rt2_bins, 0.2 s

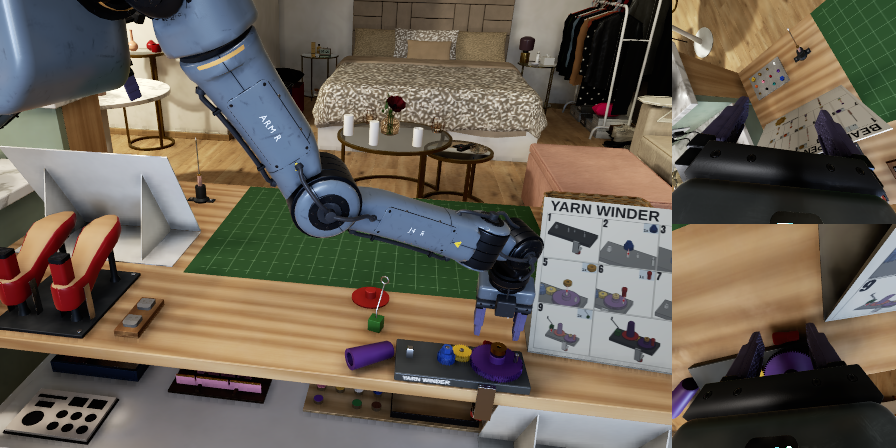R 449 -595 49, 20 4 -98, 20 -98 0, 60. L 532 335 411, 51 24 -83, -34 -83 -45, 94. Base. Camera -446 -650 661, 83 36 -43, 41 -91 2

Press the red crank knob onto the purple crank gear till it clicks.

0 128 129 117 127 138 133 93 128 128 128 128 128 128 0 128 128 128
